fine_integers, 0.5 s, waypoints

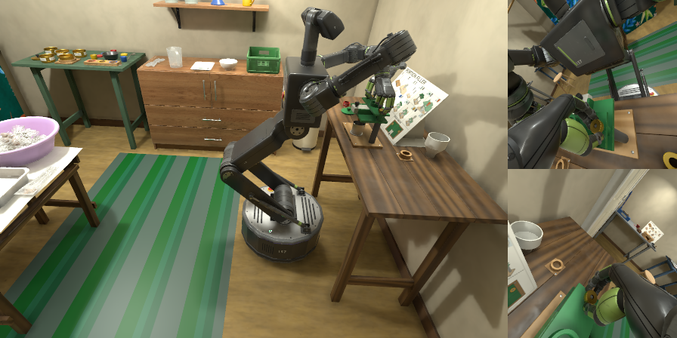R 373 -81 983, 1 0 -100, 16 -99 0, 18, tips 15 30 124, 25 62 125, 5 63 125, -10 43 56, -22 41 51. L 376 84 984, 0 -2 -100, 85 52 -1, 16, tips 19 -31 124, 23 -66 126, 6 -58 125, -10 -43 56, -22 -42 51. Base. Camera -157 -1244 1476, -2 80 -60, 100 5 3
37315,-8099,98302,-31299,-2553,-129,1757,1495,3008,12385,2463,6225,12486,516,6305,12463,-993,4322,5598,-2162,4133,5121,37560,8384,98396,15336,27298,-336,1559,1898,-3100,12389,2312,-6566,12608,607,-5751,12461,-1041,-4271,5570,-2194,-4210,5081,0,0,0

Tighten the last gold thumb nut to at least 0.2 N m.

37163,-8191,98259,-30996,-5312,-68,3601,1470,2012,12386,2475,7210,12508,565,7238,12488,-993,4122,5848,-2162,4033,5321,37397,8785,98493,12879,28527,7,3717,1717,-2001,12383,2269,-7528,12537,608,-7303,12442,-1041,-4171,5870,-2144,-4060,5280,5,-4,-1
